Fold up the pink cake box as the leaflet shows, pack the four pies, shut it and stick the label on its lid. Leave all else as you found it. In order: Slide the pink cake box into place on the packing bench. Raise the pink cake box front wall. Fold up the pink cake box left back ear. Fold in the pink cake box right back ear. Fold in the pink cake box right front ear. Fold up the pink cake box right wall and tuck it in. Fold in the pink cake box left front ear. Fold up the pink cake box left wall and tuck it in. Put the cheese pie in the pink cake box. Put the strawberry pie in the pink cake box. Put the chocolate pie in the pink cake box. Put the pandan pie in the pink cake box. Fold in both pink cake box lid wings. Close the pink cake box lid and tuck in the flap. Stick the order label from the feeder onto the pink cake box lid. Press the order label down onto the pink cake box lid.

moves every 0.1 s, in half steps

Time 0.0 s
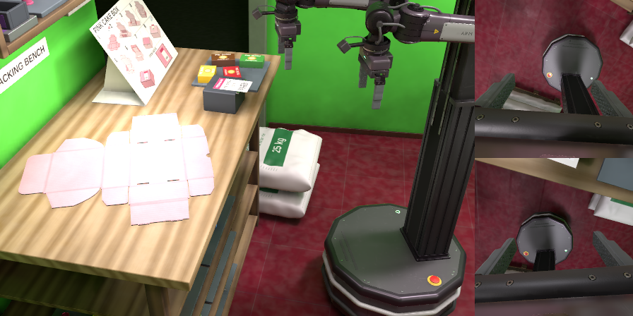C535 R535679637500600500490500600110e619641664 L586674568500600500491500600110e675627557

R502498501 L502500501
B502501500
B508504501
L500498500 B516508501
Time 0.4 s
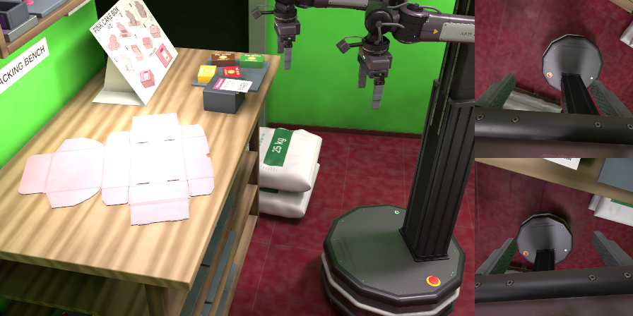C535 R533678637500600500490500600110e617641663 L585674567500600500491500600110e674627556

B524511502
B531515503
R495502495 B537518503
B543521503
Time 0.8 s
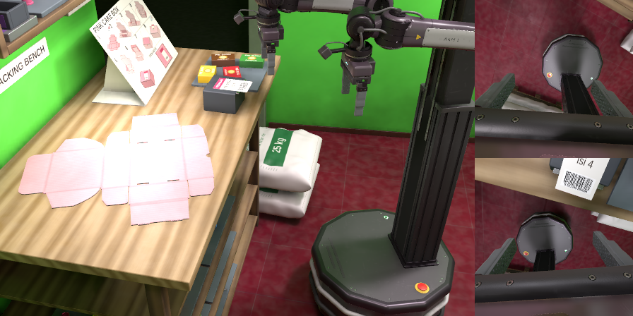C535 R519679627500600500489500599110e604641656 L570674558500600500490500599110e662628549

B547523504
B551525505
B554527505
B555527505
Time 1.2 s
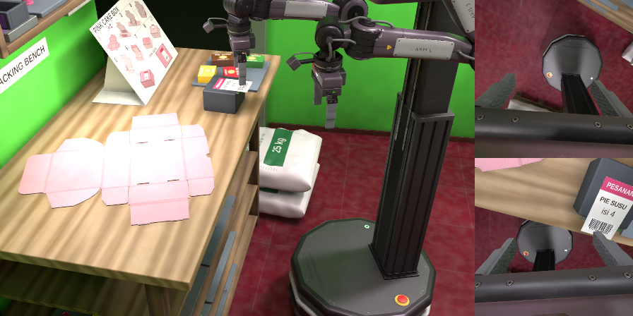C535 R496679611500600500488500599110e583641642 L549674543500600500488500599110e641628536

B555527505
B555527505
B554526504
B550524504
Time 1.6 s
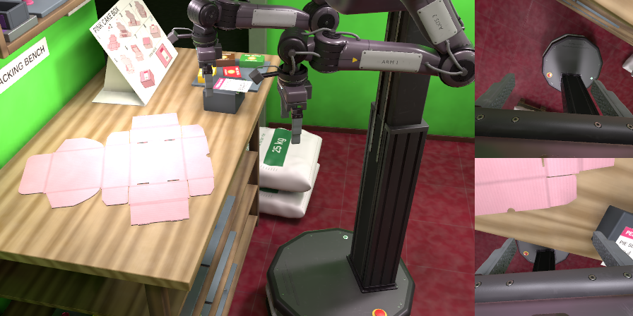C535 R473679595500600500487500599110e559641627 L527674527500600500487500599110e620627522

B546523504
B542521504
B537518503
B530514503
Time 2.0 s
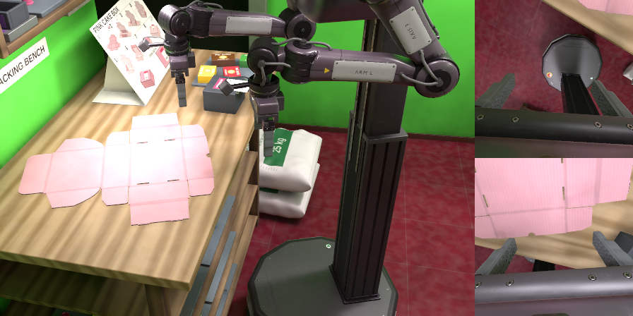C535 R457679582500600500486500599110e541641615 L511674515500600500486500599110e603627510

B522511502
B515507501
B508504500
hold
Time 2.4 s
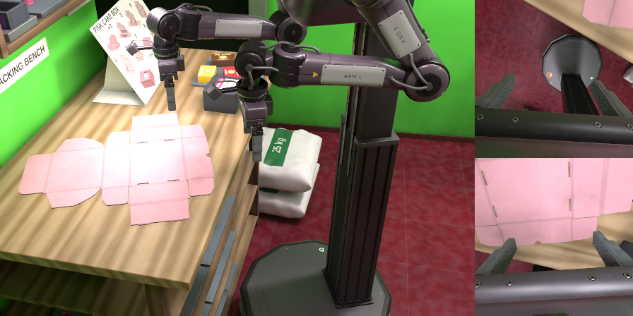C535 R451679579500600500485500599110e534641610 L506674512500600500486500599110e597627506

hold
hold
hold
hold
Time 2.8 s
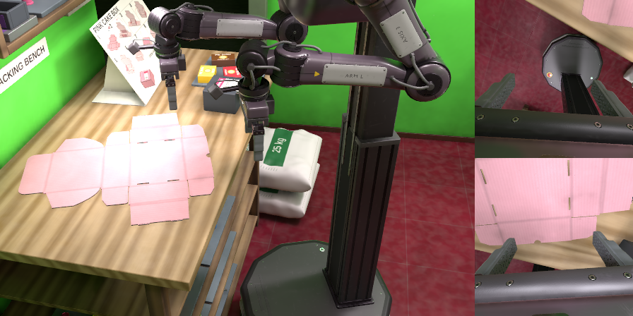C535 R452679579500600500485500599110e534641610 L506674512500600500486500599110e596627506

hold
R499496496500500502500
R491490488500500506500
R480482476499500513500
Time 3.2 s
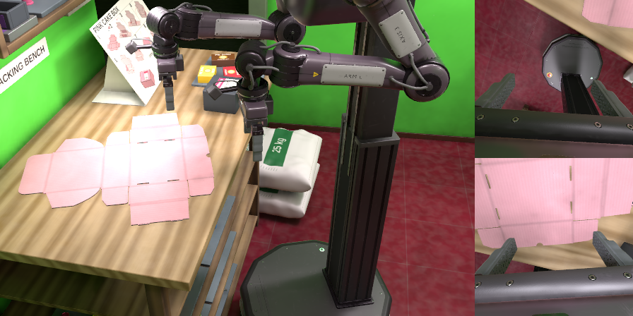C535 R450677577497600500485500599110e533641610 L506674512500600500486500599110e596627506

R468476465499498519500
R461470450498498523500
R457464437494498526500
R457458426493498529500e453494512
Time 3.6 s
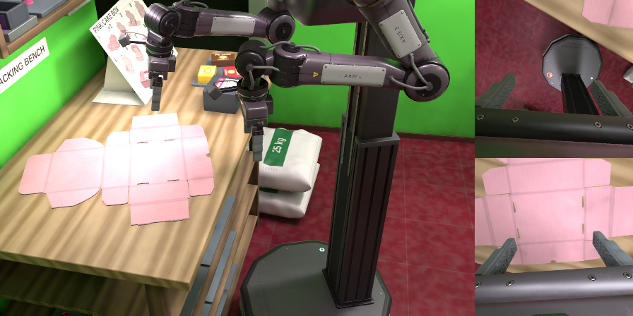C535 R441670564479598497484500599110e526640614 L506674512500600500486500599110e596628506

R460454417492496533500e446490514
R469454411488494534500e441486521
R481462408485492531500e438482526
R494472411484490527500e437478528
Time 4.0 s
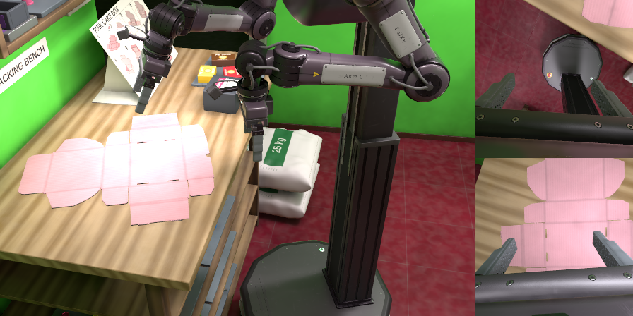C535 R435662544456589487479504598110e512637618 L506674512500600500486500599110e596627506

R508484416483490523500e434472531
R519498427484488518500e432466534
R526518446486488510500e435462535
R532534465489488505500e437458535
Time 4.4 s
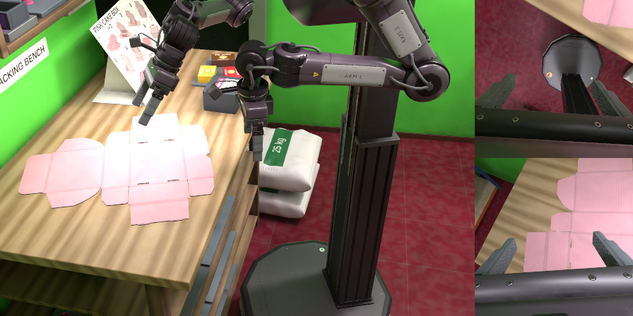C535 R439663530448582474470511595110e497630625 L506674512500600500486500599110e596627506

R538538480492488502500e438452534
R539542498495490497500e444448531
R536550520500492494500e448446530
R529560542504496491500e454446528
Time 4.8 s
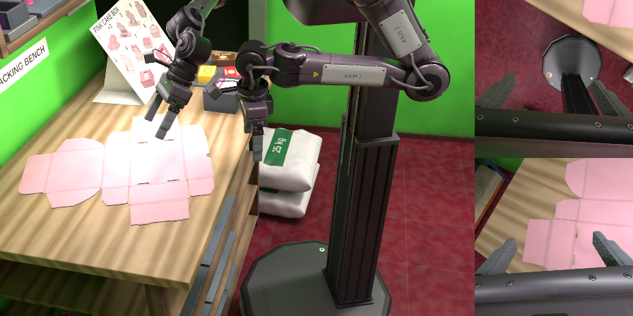C535 R446674531452582470464513593110e484618632 L506674512500600500486500599110e596627506

R521562561507500488500e460446529
R515560577509504487500e464444528
R510556588511508487500e470446526
R507550593513512486500e475452525
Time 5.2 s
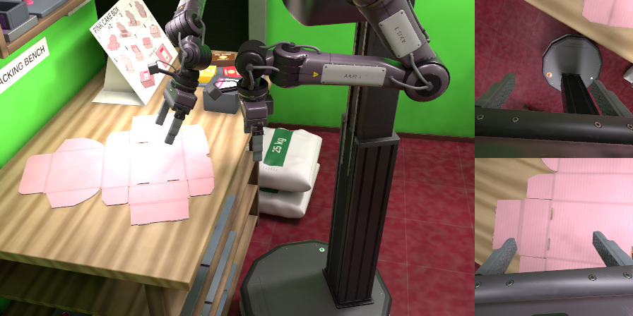C535 R449688549459588478470509595110e476606639 L506674512500600500486500599110e596627506

R503544594513514486500e481456521
R502536590512514489500e485460520
R500526581510514491500e488464517
R501520570510512491500e491472513
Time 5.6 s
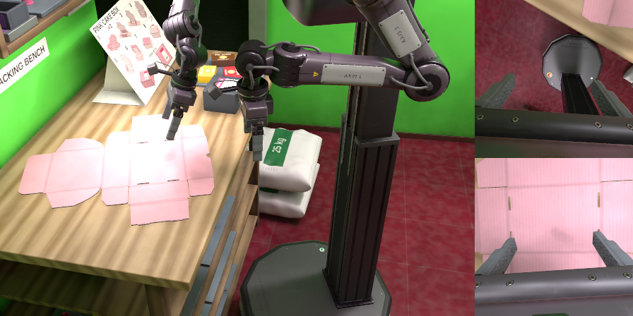C535 R448695568464593490481503598110e473597644 L506674512500600500486500599110e596627506

R502514555509510494500e494478508
R502508539505508497500e496484507
R501504520e497490505
hold
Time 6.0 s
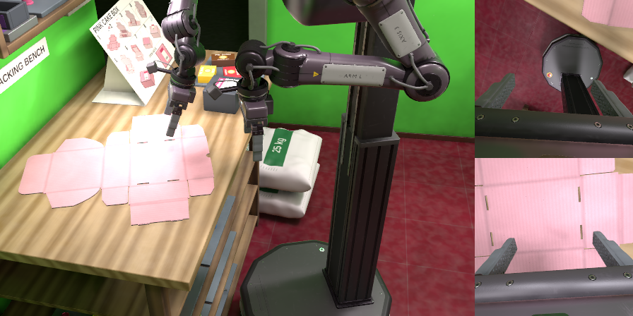C535 R448697575466594495485500599110e472594646 L506674512500600500486500599110e596627506

hold
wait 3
R504498501
hold
R504498499
